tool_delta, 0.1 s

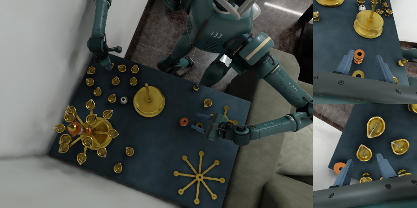R -258 1048 430, 0 100 1, 40 1 -92, 54. L 183 960 114, -69 64 35, 46 1 89, 49. Base. Camera 1120, 0 98 20, 100 0 0

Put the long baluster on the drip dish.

R500500500 L459498484500499500500 B500500500
